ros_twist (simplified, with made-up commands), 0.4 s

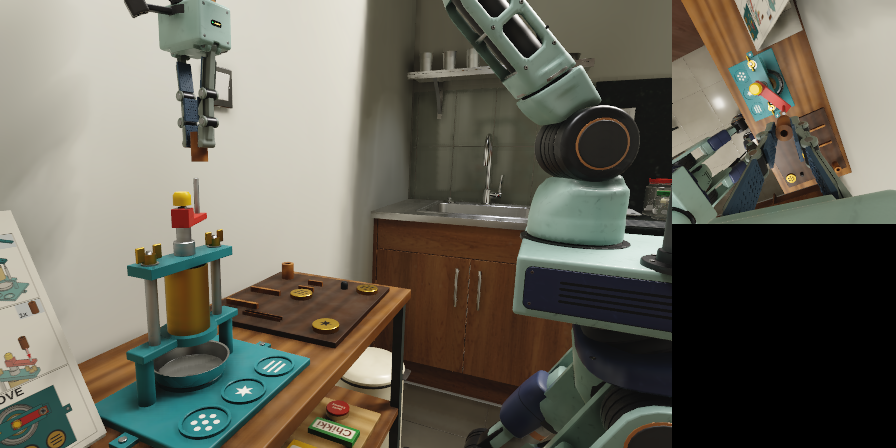R 559 254 368, -1 2 -100, 99 -11 -1, 23. Base. Camera 78 727 339, 45 -88 -17, -89 -46 1

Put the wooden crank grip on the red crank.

twist: {linear: {x: 0.000, y: 0.015, z: -0.035}, angular: {x: 0.00, y: 0.00, z: 0.00}}
gripper: {position: 0.000}
cmd_vel: {linear: {x: 0.000, y: 0.000}, angular: {z: 0.000}}
